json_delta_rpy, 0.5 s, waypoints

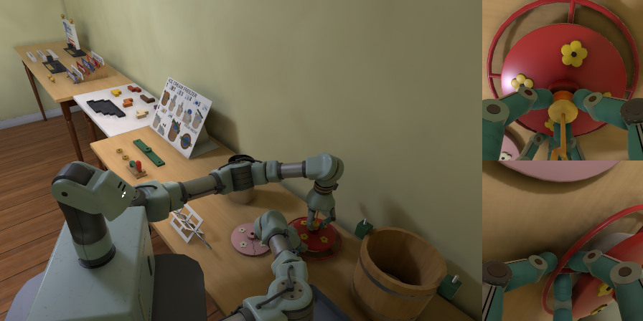R 543 233 21, 49 30 -82, 70 44 57, 14, tips 0 -15 146, 13 7 147, -13 8 146. L 625 282 81, 0 0 -100, 93 -37 0, 24, tips 0 20 146, 17 -9 146, -18 -10 147. Base. Camera 226 -457 869, 15 82 -56, 99 -16 2

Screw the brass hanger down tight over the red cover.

{"right": {"position": {"x": 0.1, "y": 0.1, "z": -0.5}, "grip": 0.11, "thumb": {"thumb_x": 0.0, "thumb_y": -2.0, "thumb_z": 2.0}, "index": {"index_x": -0.5, "index_y": 0.7, "index_z": -0.1}, "middle": {"middle_x": 0.4, "middle_y": 0.1, "middle_z": 0.2}}, "left": {"position": {"x": -0.4, "y": -0.1, "z": -0.2}, "rotation": {"roll": -0.2, "pitch": -0.3, "yaw": 16.1}, "grip": 0.23, "thumb": {"thumb_x": 0.0, "thumb_y": 4.5, "thumb_z": 0.2}, "index": {"index_x": 3.4, "index_y": -2.3, "index_z": 0.2}, "middle": {"middle_x": -3.9, "middle_y": -2.2, "middle_z": 0.3}}, "base": {"forward": -0.1, "left": 0.1, "turn_left": 0.0}}
